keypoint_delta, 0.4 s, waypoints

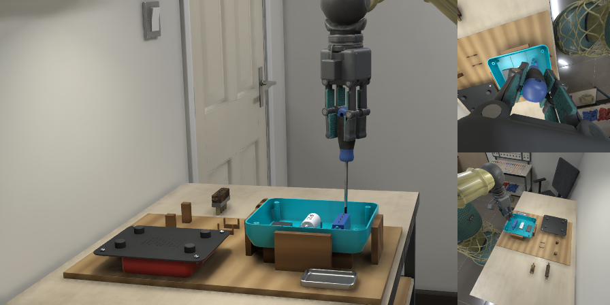R 207 246 1356, -1 100 -1, 65 0 -76, 31. Base. Camera 1339, -1 20 98, 100 4 0

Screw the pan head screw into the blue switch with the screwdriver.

R499500501518500475482500524 B500500500
